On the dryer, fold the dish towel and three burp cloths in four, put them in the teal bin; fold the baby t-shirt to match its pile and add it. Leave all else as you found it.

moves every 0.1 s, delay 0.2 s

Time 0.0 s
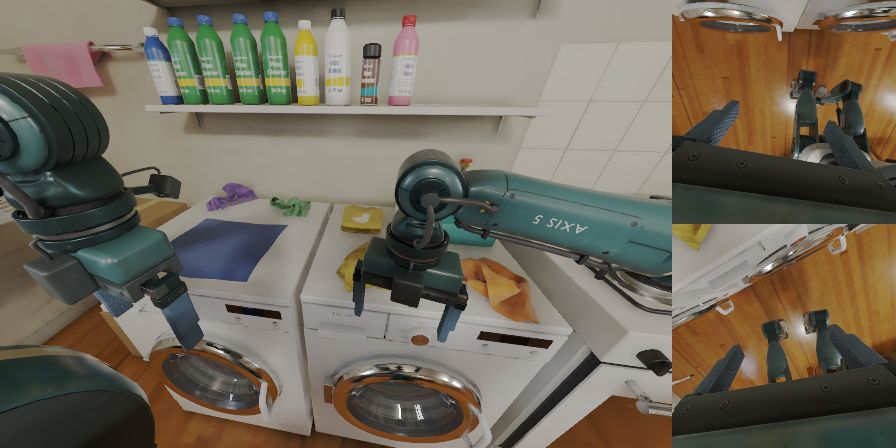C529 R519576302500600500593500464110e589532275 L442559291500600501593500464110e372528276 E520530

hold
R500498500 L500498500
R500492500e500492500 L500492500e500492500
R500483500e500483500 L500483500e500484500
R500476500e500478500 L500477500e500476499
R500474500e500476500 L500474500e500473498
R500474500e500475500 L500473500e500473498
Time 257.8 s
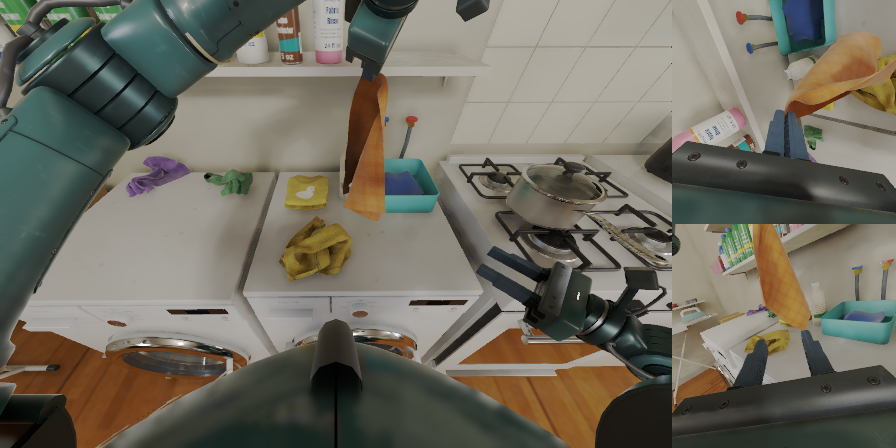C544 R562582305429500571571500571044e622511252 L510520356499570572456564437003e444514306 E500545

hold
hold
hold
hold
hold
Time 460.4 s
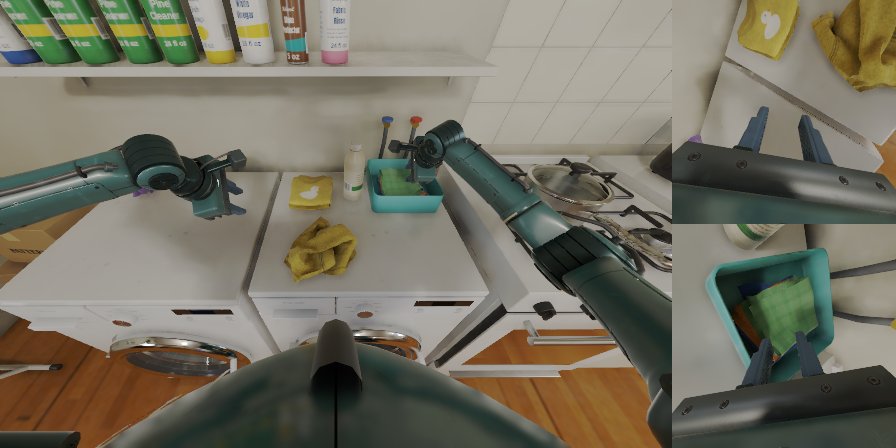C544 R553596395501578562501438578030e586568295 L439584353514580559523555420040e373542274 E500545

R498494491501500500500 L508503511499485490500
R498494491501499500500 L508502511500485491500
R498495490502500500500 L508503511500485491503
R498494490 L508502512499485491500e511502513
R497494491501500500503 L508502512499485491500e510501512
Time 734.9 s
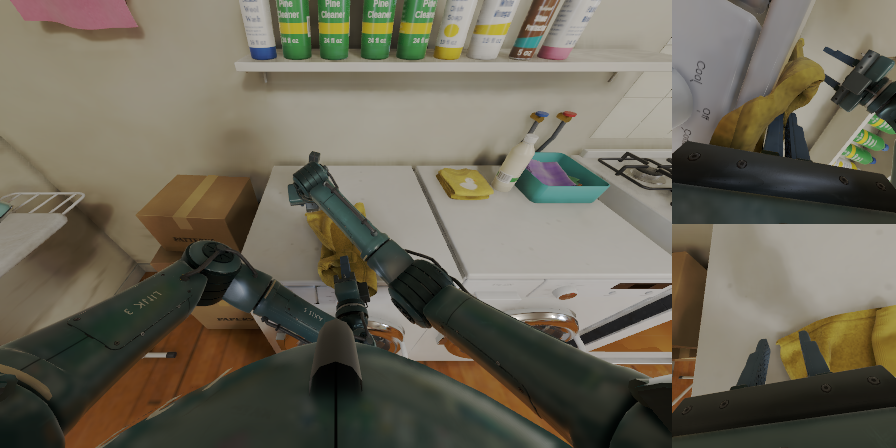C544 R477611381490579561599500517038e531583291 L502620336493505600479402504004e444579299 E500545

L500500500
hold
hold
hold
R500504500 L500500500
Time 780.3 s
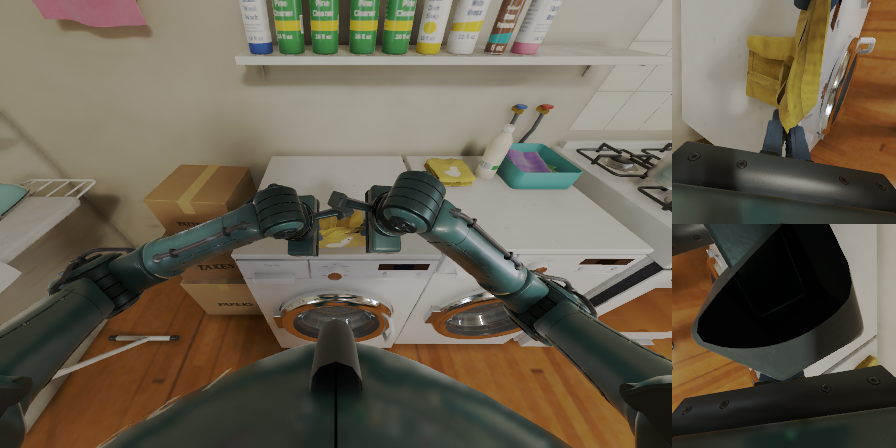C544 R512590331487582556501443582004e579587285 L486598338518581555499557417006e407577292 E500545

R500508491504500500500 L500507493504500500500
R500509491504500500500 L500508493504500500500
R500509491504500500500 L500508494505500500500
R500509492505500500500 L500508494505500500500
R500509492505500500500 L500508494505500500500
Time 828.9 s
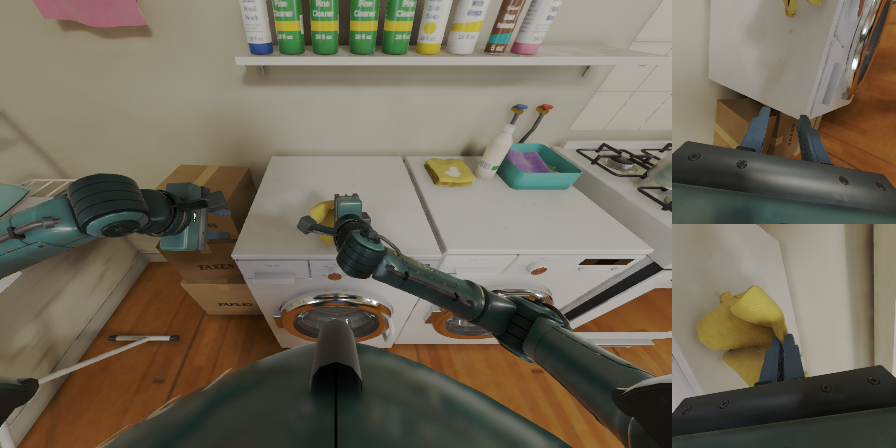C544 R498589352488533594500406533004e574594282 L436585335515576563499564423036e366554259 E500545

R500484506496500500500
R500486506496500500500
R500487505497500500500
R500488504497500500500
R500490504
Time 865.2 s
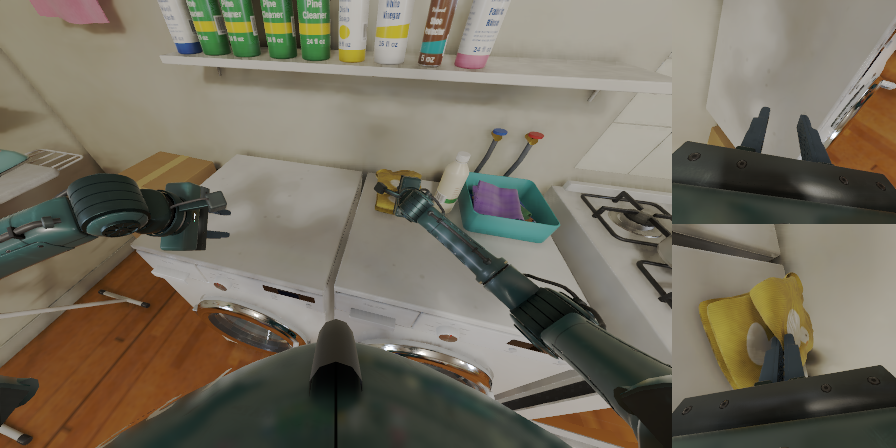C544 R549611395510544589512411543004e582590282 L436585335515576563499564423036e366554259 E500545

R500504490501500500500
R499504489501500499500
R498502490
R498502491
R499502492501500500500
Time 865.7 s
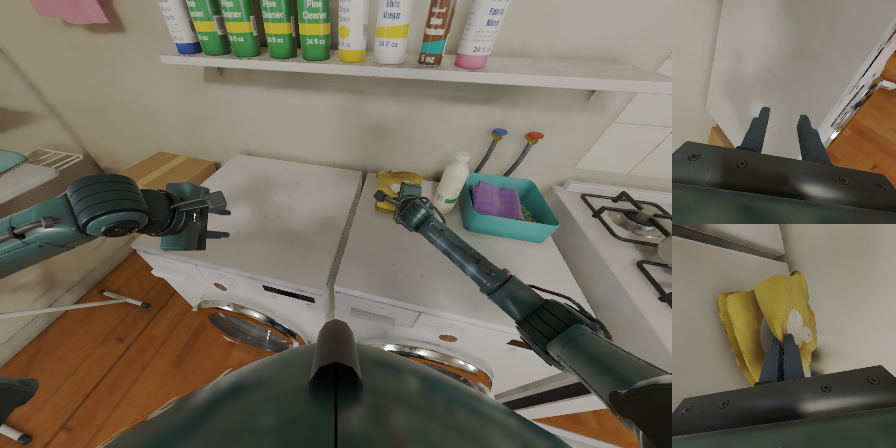C544 R548613390511543590511410542004e583593278 L436585335515576563499564423036e366554259 E500545

R499502493
R500502495
R500500497
hold
hold
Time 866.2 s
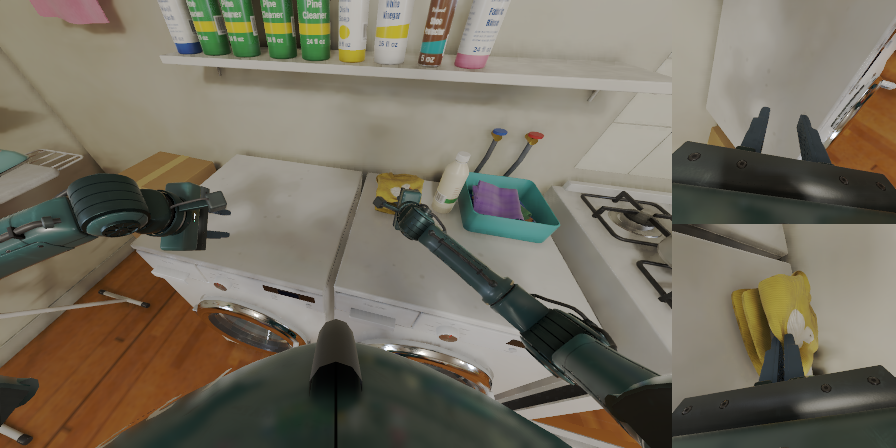C544 R548614386511542590511409541004e584594275 L436585335515576563499564423036e366554259 E500545

hold
hold
R500499501500500500510
R500498501
R500497501
R500497501500500500506
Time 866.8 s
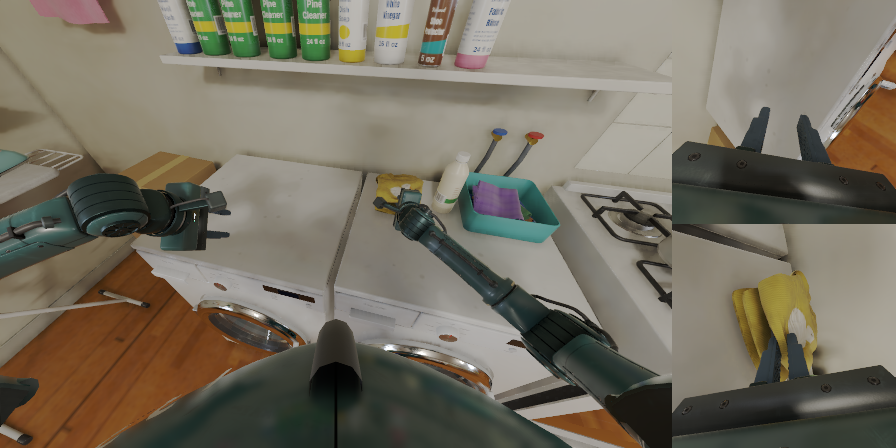C544 R548614386511542590511409541014e585594275 L436585335515576563499564423036e366554259 E500545

R501497501
R501497501
R500498501
hold
hold
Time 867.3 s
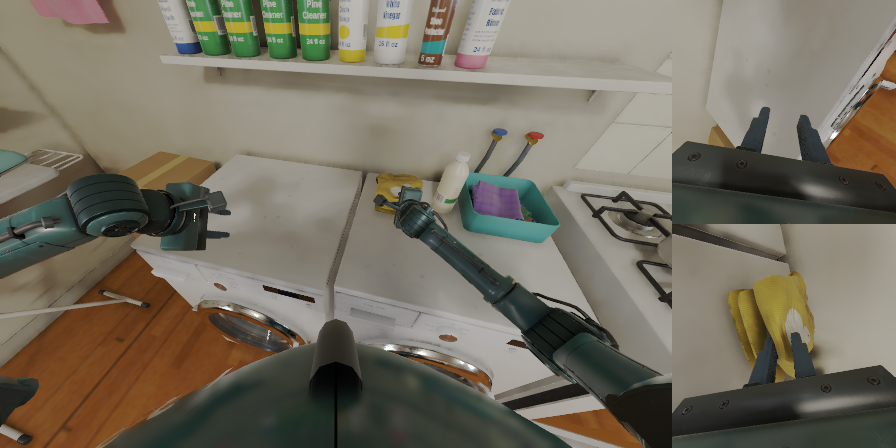C544 R548612386511542590511409541020e585594275 L436585335515576563499564423036e366554259 E500545

hold
R500500497499500500500
R499499495498500500500
R499498492497500501500
R498497490497500501503
R498497488497500501500
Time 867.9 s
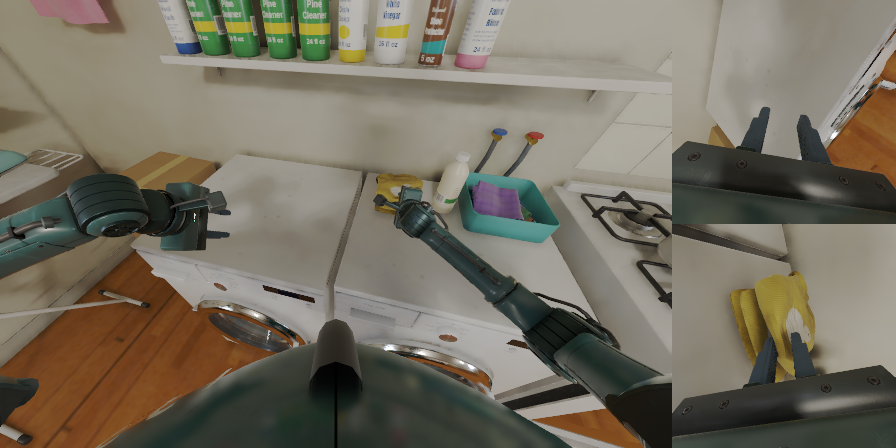C544 R547612385511544589511410542020e585594275 L436585335515576563499564423036e366554259 E500545

R498496488496499501500
R499494489496500501500
R499492491496500501500
R499490493496500501500
R500487495497500501500
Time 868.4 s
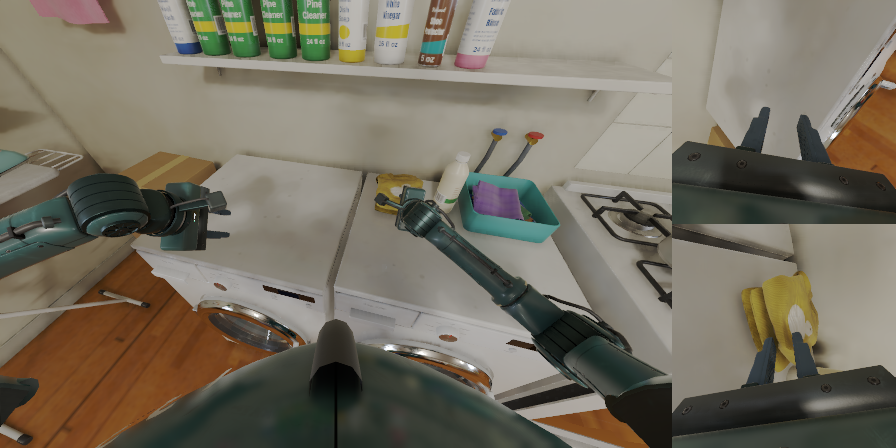C544 R546609379510549586513413548023e588593274 L436585335515576563499564423036e366554259 E500545

R500487496497500501500
R500489496497500501500
R500492497
R500493498498500500500
R500496499
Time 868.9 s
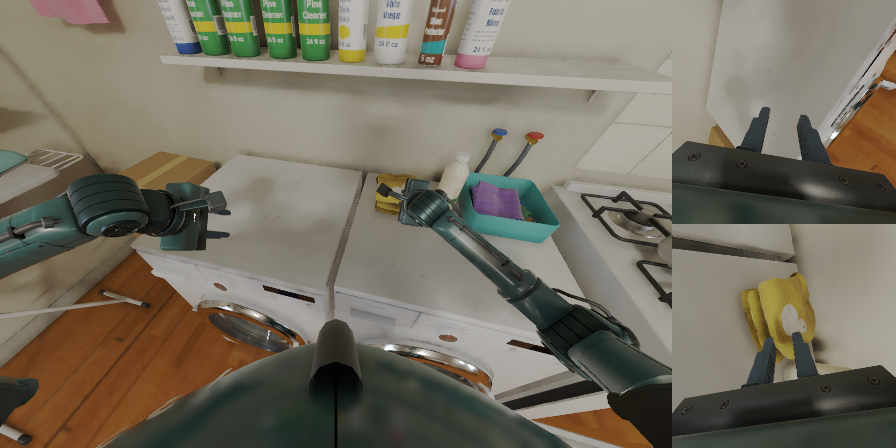C544 R546604377509554584515416553023e589591275 L436585335515576563499564423036e366554259 E500545

hold
hold
hold
R501500504499500500497
R503499509497501500495
R505498514495501501500
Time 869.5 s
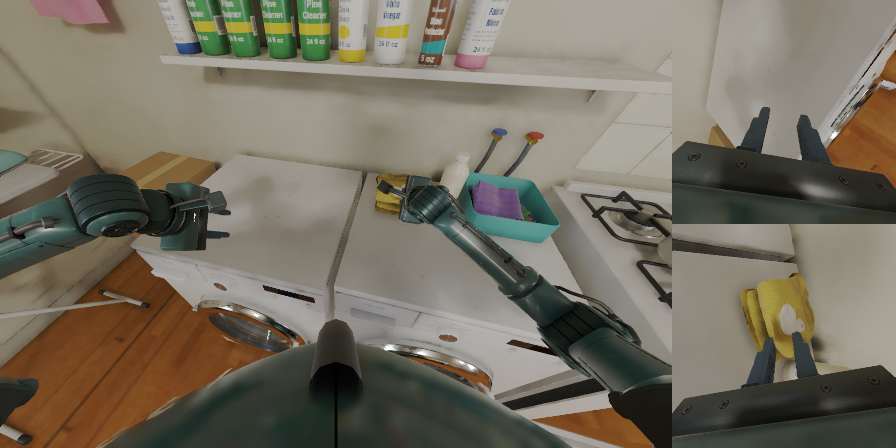C544 R546602376509556583515417554023e590590276 L436585335515576563499564423036e366554259 E500545

R507499516494502501497
R508499519493502500500
R508498521492502500497
R509498523492502500500
R509499523492502500500
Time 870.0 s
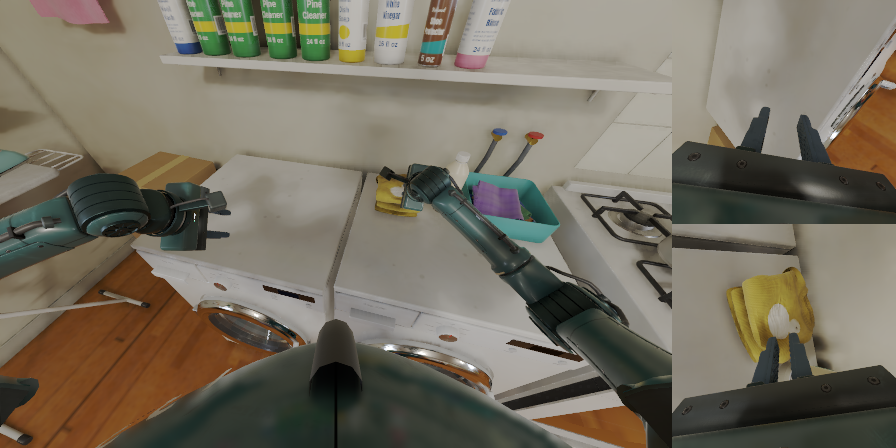C544 R550602385511564576517423562012e586586282 L436585335515576563499564423036e366554259 E500545

R509500523492502500500
R509501523492502500497
R509504523493502500500
R508506521494502500500
R507506518495502500500
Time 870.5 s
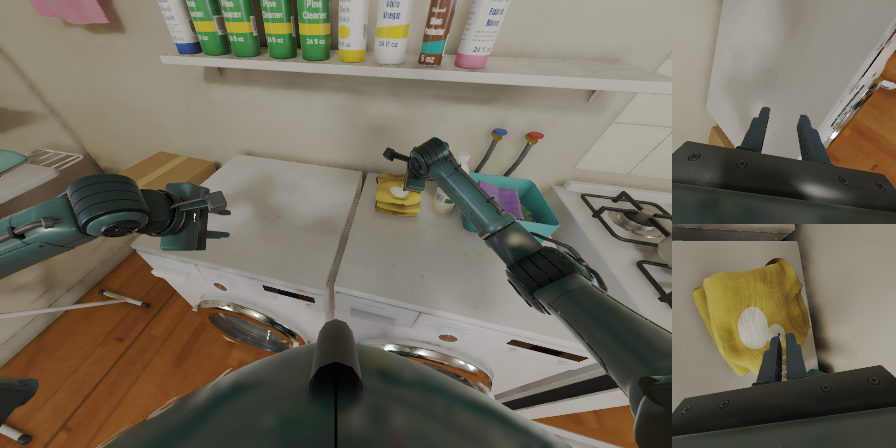C544 R555602397513575565520434572007e579577293 L436585335515576563499564423036e366554259 E500545

R506505517496502500500
R505504514496501500500
R504504511497501500503
R503502506498501499503
R501501502500500499497
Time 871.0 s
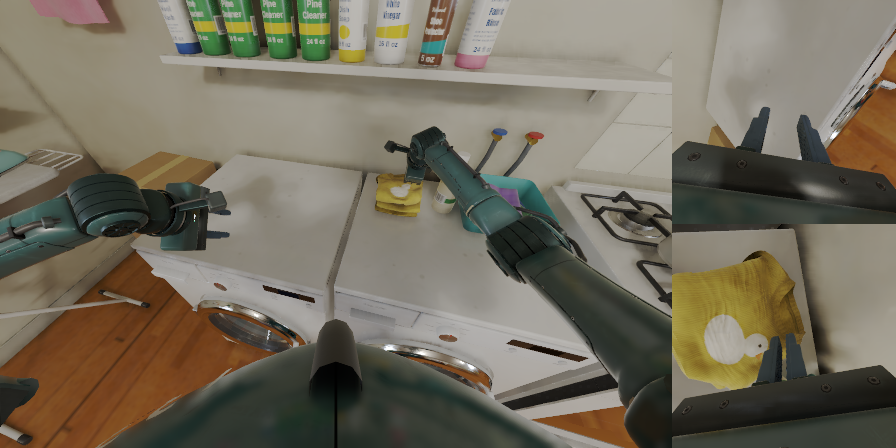C544 R558605406515580557522441578008e570568301 L436585335515576563499564423036e366554259 E500545

hold
R500500499500500500500
hold
hold
R500500500
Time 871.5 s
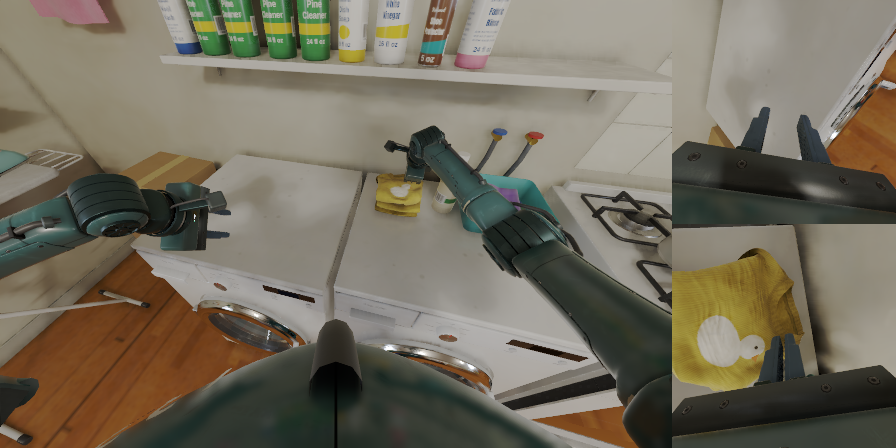C544 R559605407516581557521441578005e568566302 L436585335515576563499564423036e366554259 E500545

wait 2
R500501500
R500503500
R500505500
R500506500
R500506500
R500506500
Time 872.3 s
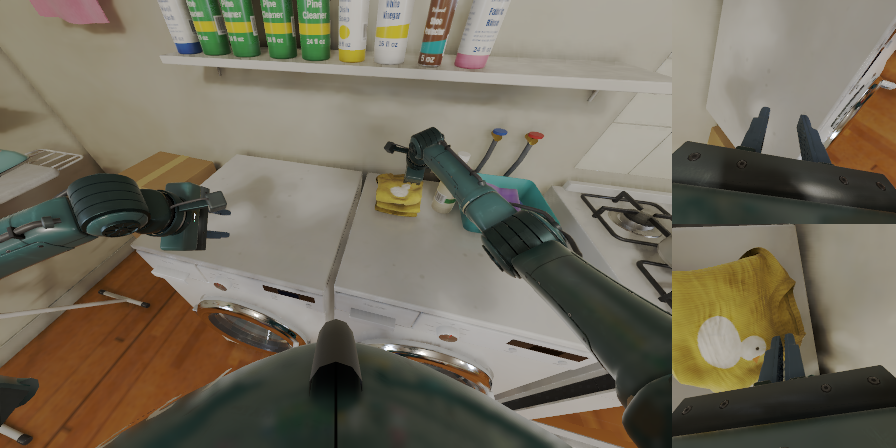C544 R559606407516581557522441578005e567566302 L436585335515576563499564423036e366554259 E500545

R500506500
R500506500
R500506500
R500506500
R500506500
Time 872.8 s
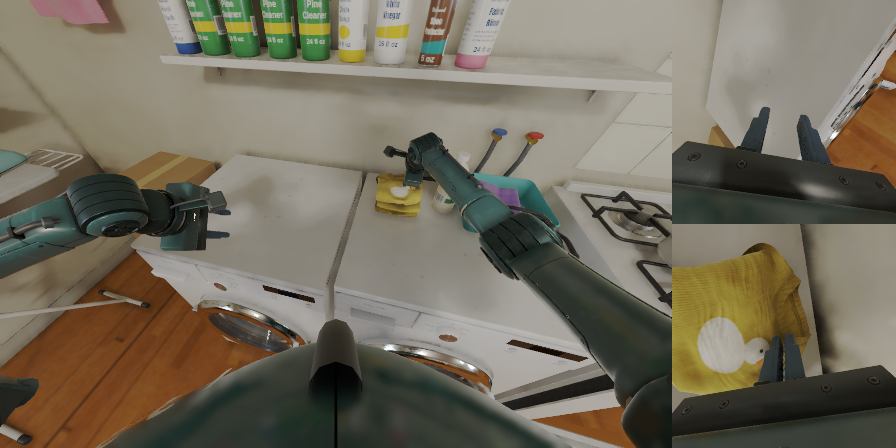C544 R559610407516581557522441578005e567567302 L436585335515576563499564423036e366554259 E500545

R500505500
R500505500
R500506500
R500506500
R501506501
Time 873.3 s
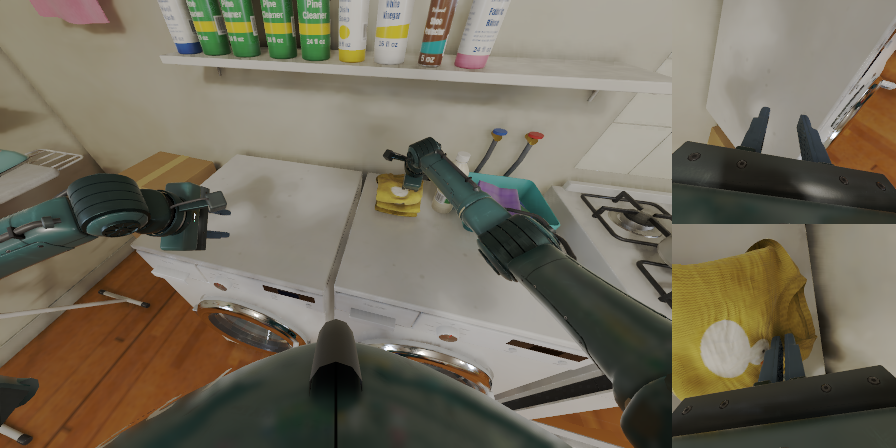C544 R559612407516581557521441578005e566568302 L436585335515576563499564423036e366554259 E500545

R501506501
R501506500
R501500500
hold
hold
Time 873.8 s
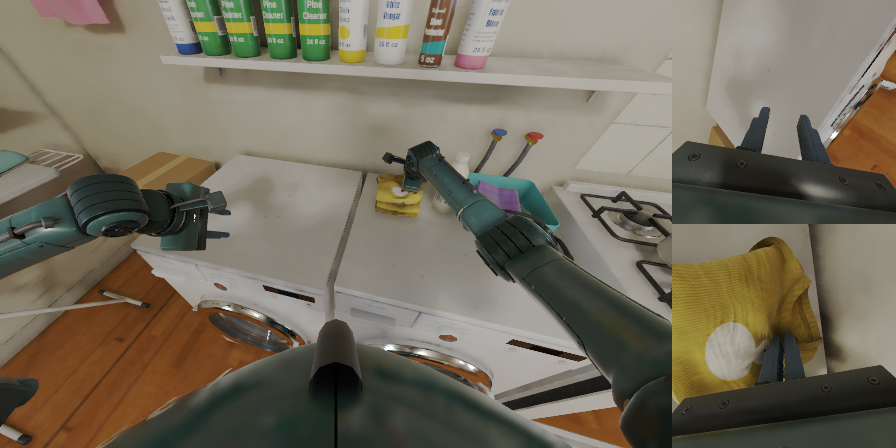C544 R559614407515581557521441578004e566569302 L436585335515576563499564423036e367554259 E500545

R500501500
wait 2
R501495500
R500488499500500500505
R500482498
R499479496500500500506
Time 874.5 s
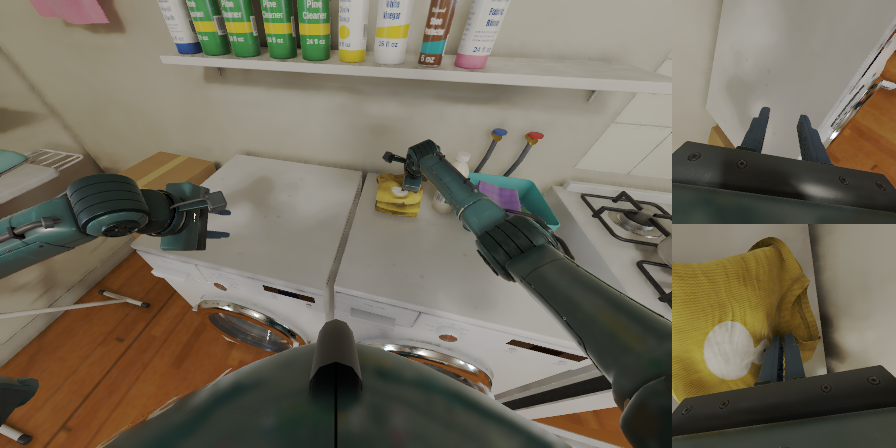C544 R559613407516581557521441578005e566568302 L436585335515576563499564423036e366554259 E500545

R497478492501500500500
R496480487502500500510
R495483479504499501500
R494484473505498501512
R492485470506498500500
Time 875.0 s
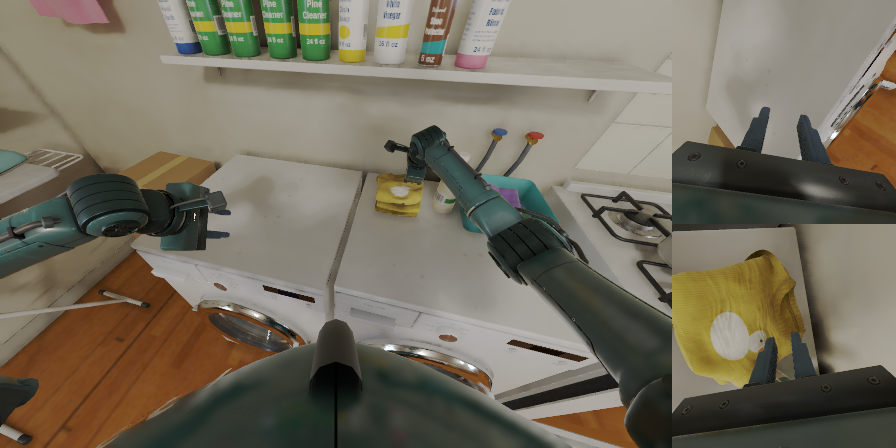C544 R558603403516580558521440577024e571569300 L436585335515576563499564423036e366554259 E500545

R491485469506498500513
R491485468506498501500
R492486467506498501514
R492489466506498500500
R493493466506498500513
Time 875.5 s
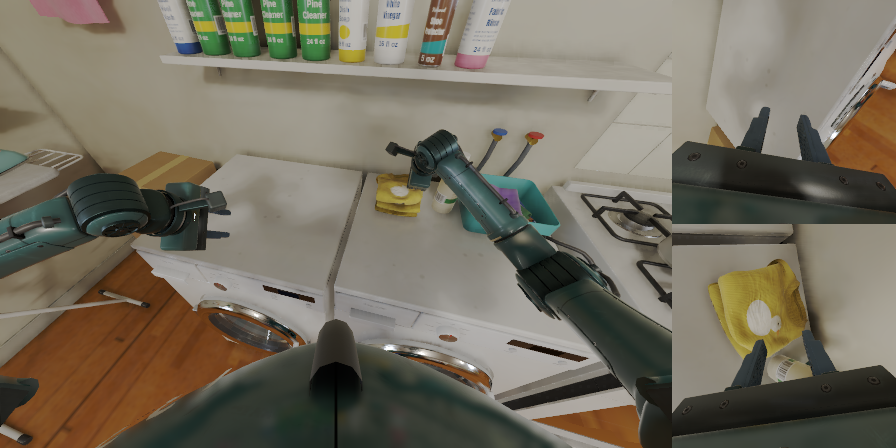C544 R553594388512573567520432571047e583579290 L436585335515576563499564423036e366554259 E500545

R493495467505498500500
R493495468505499500511
R493496470505499500500
R494496472505498500508
R495496475504498500500
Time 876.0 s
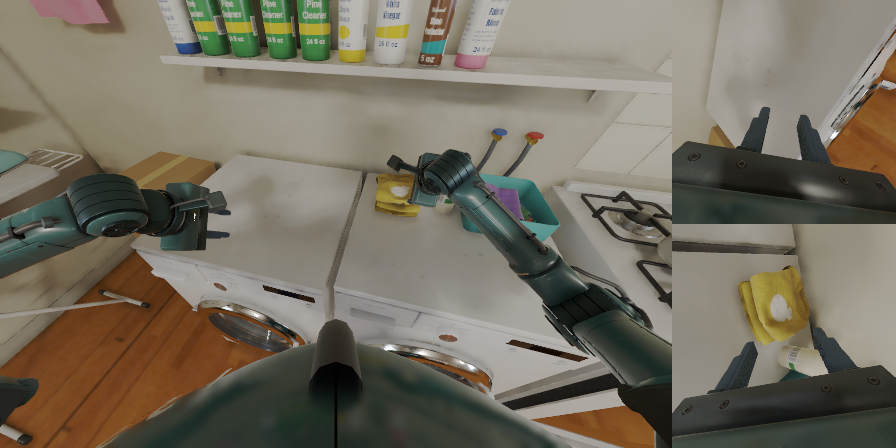C544 R549590370510566575518425563078e592585280 L436585335515576563499564423036e366554259 E500545

R496496478504499500504
R496498481503499499500
R496499485502499499500
R498499492501500500500
hold
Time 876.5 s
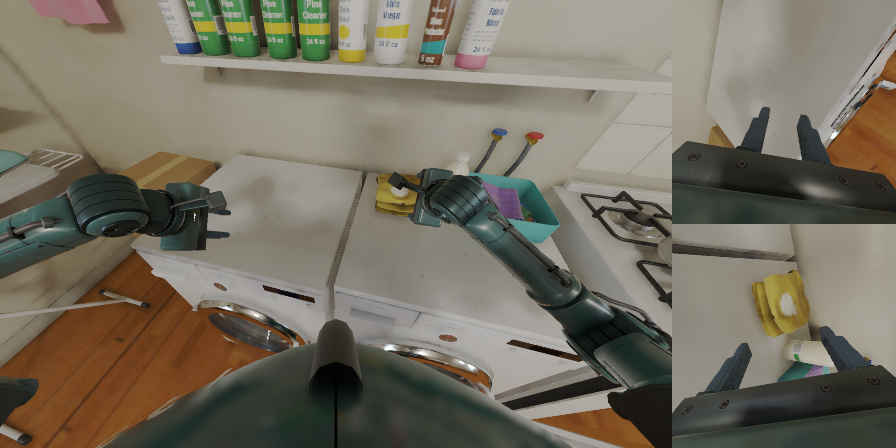C544 R547588357508559580516420558090e596588273 L436585335515576563499564423036e366554259 E500545

hold
hold
hold
hold
hold
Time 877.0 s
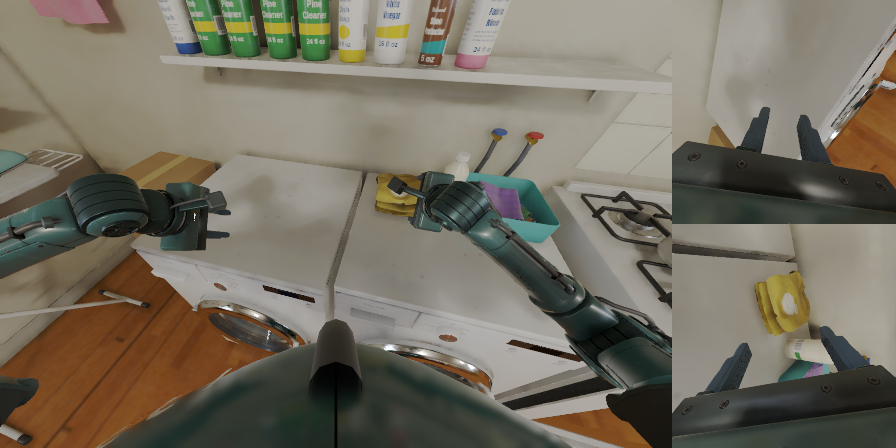C544 R546587355508558581516419557090e597588272 L436585335515576563499564423036e366554259 E500545

hold
hold
hold
hold
hold
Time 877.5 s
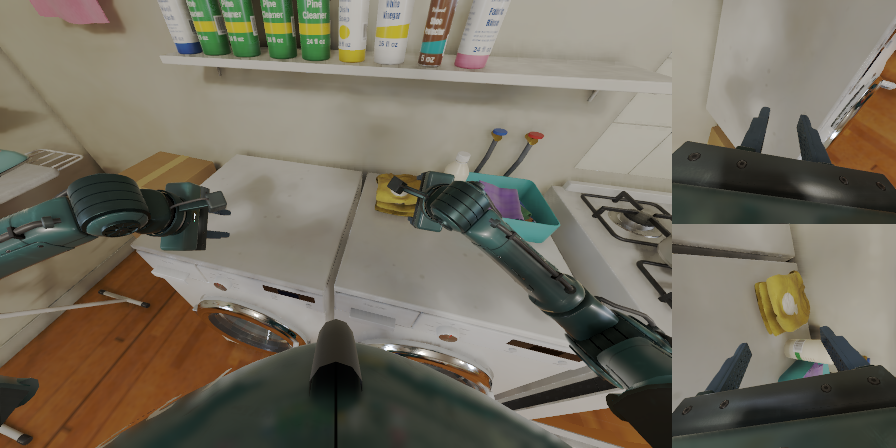C544 R546587355508559581516419557090e597588272 L436585335515576563499564423036e366554259 E500545

done
